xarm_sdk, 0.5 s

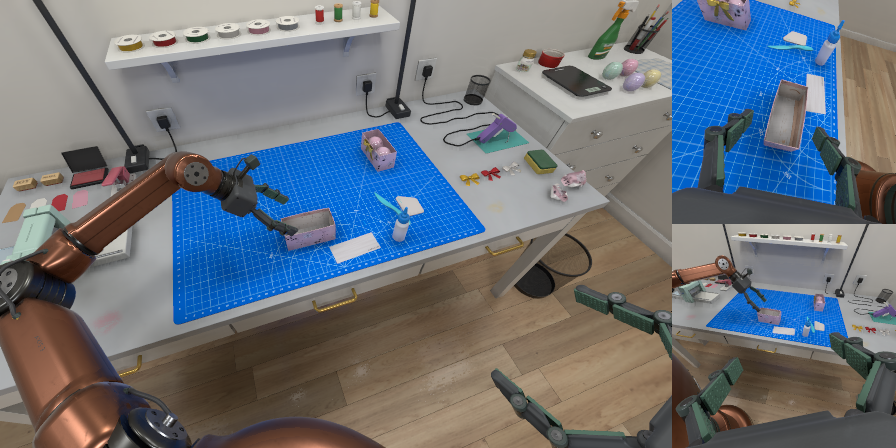R 443 -132 1113, 50 70 -50, 86 -43 26, 138. L 631 382 865, 46 -47 -75, -72 -69 0, 102. Camera 222 33 1488, 55 27 -79, 44 -90 0
right.set_servo_cartesian([442.5, -132.1, 1113.3, 152.5, -55.4, 86.7])
right.set_gripper_position(850)
left.set_servo_cartesian([631.1, 382.4, 864.8, -179.7, -41.1, -46.5])
left.set_gripper_position(630)

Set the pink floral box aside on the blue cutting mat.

right.set_servo_cartesian([442.9, -131.8, 1113.1, 152.5, -55.4, 86.6])
left.set_servo_cartesian([627.0, 377.5, 861.1, -179.7, -41.2, -47.1])
